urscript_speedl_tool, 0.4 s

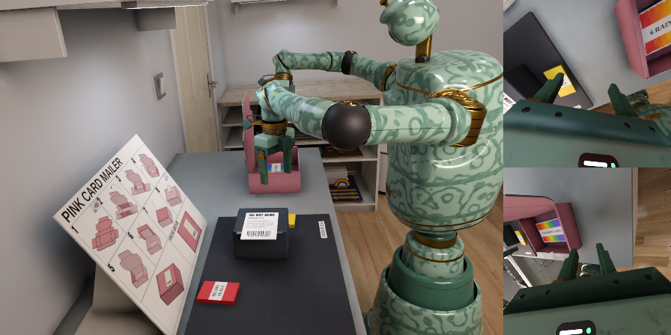R 85 394 1469, -11 88 -45, 7 46 88, 34. L 36 433 1012, -1 100 1, 71 0 71, 83. Base. Camera 546, -3 37 93, 100 7 0

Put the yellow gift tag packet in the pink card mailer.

speedl(in_tool([0.000, 0.000, 0.000, 0.00, 0.00, 0.00]), a=5) # right
rq_move(176) # right
speedl(in_tool([-0.106, -0.141, -0.003, -0.01, 0.00, -1.35]), a=5) # left
rq_move(79) # left
set_base([0.000, 0.000, 0.000])
